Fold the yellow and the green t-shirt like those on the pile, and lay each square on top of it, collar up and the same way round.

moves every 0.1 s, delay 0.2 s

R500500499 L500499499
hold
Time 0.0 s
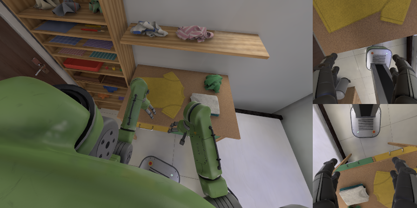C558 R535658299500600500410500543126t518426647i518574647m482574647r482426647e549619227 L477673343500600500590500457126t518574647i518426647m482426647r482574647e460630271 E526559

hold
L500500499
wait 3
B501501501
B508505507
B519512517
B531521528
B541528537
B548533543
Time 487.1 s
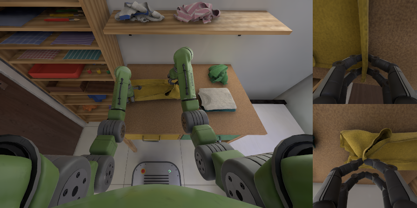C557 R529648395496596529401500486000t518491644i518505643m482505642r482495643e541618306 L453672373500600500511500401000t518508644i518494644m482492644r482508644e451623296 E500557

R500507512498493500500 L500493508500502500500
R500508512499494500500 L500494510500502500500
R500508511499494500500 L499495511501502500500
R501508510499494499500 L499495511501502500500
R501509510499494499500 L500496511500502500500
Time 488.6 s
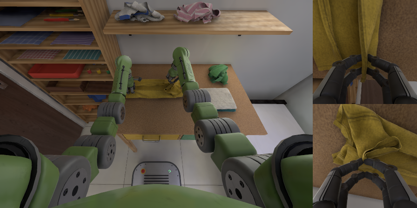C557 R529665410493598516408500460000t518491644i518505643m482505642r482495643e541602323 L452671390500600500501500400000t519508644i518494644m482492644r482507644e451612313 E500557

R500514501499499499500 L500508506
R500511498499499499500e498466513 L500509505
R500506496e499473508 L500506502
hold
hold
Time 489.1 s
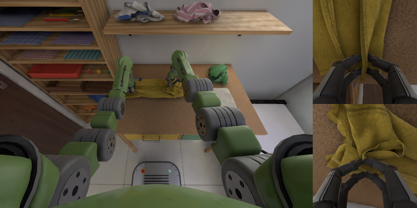C557 R529672412493599513410500457000t518491644i518505643m482505642r482495643e540589329 L452676394500600500500500400000t519508644i518494644m482492644r482507644e451610316 E500557

hold
hold
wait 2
Ri500474484 Lt500480489r500472483
Rt500514493i500482491m500483491r500518491 Lt500486493i500520489m500522488r500480489
R501498496t500501499i500499500m500499500r500501500 Lt500499499i500503499m500504498r500497499
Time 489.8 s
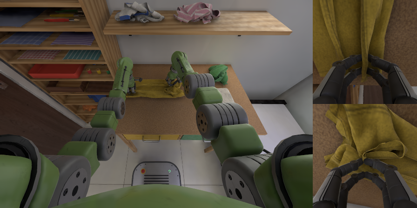C557 R529673412493599514410500457000t518491645i518505643m482505643r482495643e540589329 L452676394500600500500500400000t519508644i518494644m482492644r482507644e451611316 E500557

Rt500492502i500511504m500512504r500489504 Lt500508502i500490503m500491502r500509503
Rt500491502i500513503m500513503r500488503 Lt500510502i500488503m500489502r500511503
Rt500492502i500513503 Lt500509502i500487502m500488502r500512502
Rt500497501i500506501m500505501 Lt500504501i500494501m500495501r500505501
Ri500501500 Lt500501500i500499500
Rt500498500i500502500m500503500r500497500 L500498499t500503500i500497500m500497500r500503500
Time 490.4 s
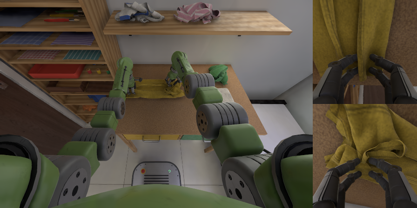C557 R529673412493599514410500457021t518482647i518519647m482517646r482483646e540589329 L452676394500600500500500400022t519519647i518481647m482481647r482519647e451611316 E500557

R500498498502500501500t500493500i500506500m500507500r500493500e502516495 L500497501t500506500i500494500m500494500r500506500
R501497498504500502500m500507500r500493500 L500496502
R501498495
R500499496503500501500i500502500 L501498501i500498500m500498500r500502500
R499497503506501502500t500498500i500503500m500502500r500497500 L501498512503500500500t500501500
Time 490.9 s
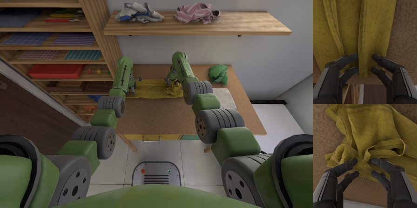C557 R529673412492598517410500457033t518475647i518524647m482524646r482476646e541599325 L452676395500600500500500400033t519525647i518476647m482476647r482524647e451609317 E500557

R498496509509503504500m500502500e502499496 L500497523506500500500t500501500i500498500m500498500r500502500e500491510
R498492509510504505500t500497500i500503500m500503500r500497500e503503492 L500495522509500500500t500501500r500501500
R500489504510505504500 L500492514510500500500t500502500i500498500m500498500r500502500
R502482498509506503500t500497500i500503500m500503500r500498500 L500486505510500500500
R503472495507507503500r500498500 L500477501510500500500t500502500i500498500m500498500r500502500
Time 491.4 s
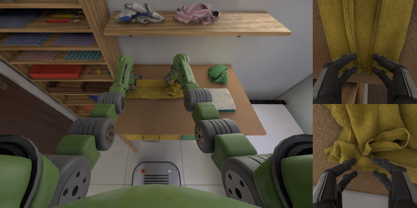C557 R528670416487594533407500463040t518472647i518528647m482528647r482472647e542606319 L452675404500599512500512401038t519527647i518473647m482473647r482527647e451609319 E500557

R505471493506507503500t500498500i500502500m500502500r500498500 L500475498510500500500
R506474493505507502500i500502500m500502500r500498500 L500476497509500500500t500502500i500498500m500498500r500502500
R508479492503507501500 L500480496506500500500
R509481491502507500500t500499500r500498500 L500482495504500500500t500502500i500498500m500498500r500502500
R512484488501507500500i500501500m500501500r500499500 L500484491504500500500
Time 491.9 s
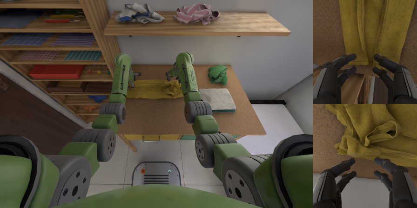C557 R531657415488590543403500474045t518469647i518531647m482530647r482470647e544613311 L452664405500596527500527404042t519529647i518471647m482471647r482529647e451618312 E500557

R514484486501508500500t500499500i500501500m500501500r500499500 L500484487504500500500t500502500i500498500m500498500r500502500
R517484484501508500500m500501500r500499500 L499484483504500500500
R519485482501508500500t500499500i500501500m500501500 L499485481503500500500t500502500i500498500m500498500r500502500
R521488480501507500500i500501500m500501500r500499500 L499487478503500500500
R523491479501507500500t500499500i500501500m500501500r500499500 L499488476503500500500i500498500m500498500r500502500
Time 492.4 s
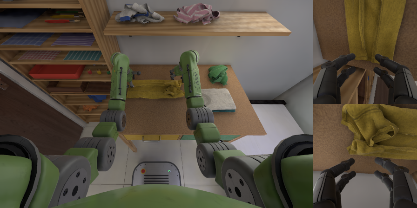C557 R540648407495588547401500489047t518468647i518532647m482532647r482468647e546617305 L452655397500594534500534406047t519532647i518469647m482468647r482531647e450624305 E500557

R525493477501508500500i500501500m500501500 L498490474503500500500t500501500
R525495477500508500500 L498492474503500500500
R516497485 L499495482
R506499494500501500500
hold
